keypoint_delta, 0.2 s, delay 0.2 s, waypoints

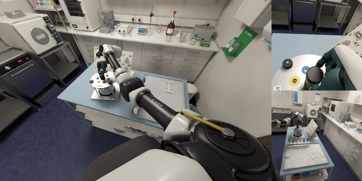R -276 459 570, -30 91 -30, -73 -1 69, 19, tips 16 22 124, 16 68 125, 7 45 63, -10 43 56, -22 41 51. Base. Head -25 50. Camera 688, 0 77 64, 100 0 0

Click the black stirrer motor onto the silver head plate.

R501500500507501493491501508t499492500i501509500m500499503r500499503l500500502 B500500500 E501500
